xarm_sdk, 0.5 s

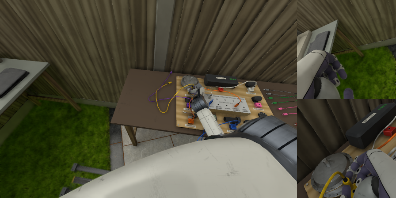R 492 -503 861, 86 4 -51, 3 -100 -2, 1, tips 16 35 106, 19 56 108, 6 45 62, -10 43 56, -22 42 51. L 390 469 1136, 0 0 -100, -100 1 0, 10, tips 17 -29 107, 18 -65 108, 6 -43 74, -10 -40 66, -21 -40 59. Base. Head -22 55. Camera 117 -27 1474, 53 -22 -82, -38 -93 0
right.set_servo_cartesian([492.1, -502.8, 861.4, -177.4, -59.4, -0.6])
right.set_gripper_position(7)
right.move_thumb(16.2, 34.9, 105.6)
right.move_index(19.0, 56.4, 108.3)
right.move_middle(6.1, 44.9, 62.1)
right.move_ring(-9.9, 43.4, 55.7)
right.move_little(-21.8, 41.6, 51.0)
left.set_servo_cartesian([390.3, 469.0, 1136.5, -179.8, 0.1, -90.4])
left.set_gripper_position(87)
left.move_thumb(17.4, -29.0, 106.6)
left.move_index(17.9, -64.7, 107.8)
left.move_middle(6.2, -43.1, 74.4)
left.move_ring(-9.7, -40.1, 65.9)
left.move_little(-21.5, -39.5, 59.4)
base.move(0.0, 0.0, 0.0)
head.move(-22.2, 54.9)

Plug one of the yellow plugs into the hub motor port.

right.set_servo_cartesian([493.1, -505.0, 856.0, -177.7, -57.1, -0.4])
right.set_gripper_position(4)
right.move_thumb(19.4, 48.1, 99.4)
right.move_index(21.5, 41.6, 99.1)
right.move_middle(6.1, 44.9, 62.2)
right.move_ring(-10.0, 43.5, 55.4)
right.move_little(-21.4, 41.6, 51.3)
left.set_gripper_position(89)
left.move_thumb(17.2, -28.9, 106.6)
left.move_index(17.4, -64.5, 107.9)
left.move_middle(6.1, -43.2, 74.1)
left.move_ring(-9.6, -40.2, 66.3)
left.move_little(-21.3, -39.6, 59.5)
